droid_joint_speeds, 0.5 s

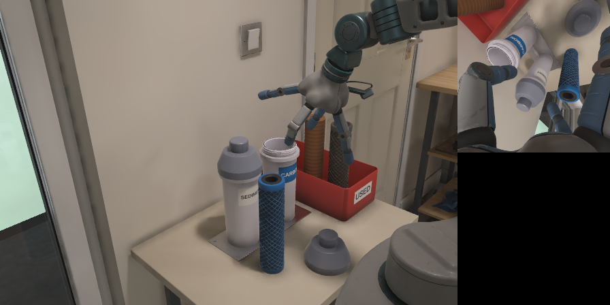R joints 128 -110 6 108 -8 40 -99, 403 -235 327, 45 -3 -89, 4 100 -2, 80, tips 0 -50 157, 124 0 138, 0 49 157, -124 0 138. Torso joints 593. Camera 6 592 716, 53 -73 -43, -82 -57 -5

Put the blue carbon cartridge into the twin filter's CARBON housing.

[-0.08, -0.32, -0.06, 0.41, 0.02, -0.37, -0.02, 0.50, 0.000, 0.000, 0.000, 0.000, 0.000, 0.000, 0.000, 0.000, 0.000, 0.000, 0.000, 0.000, 0.000]
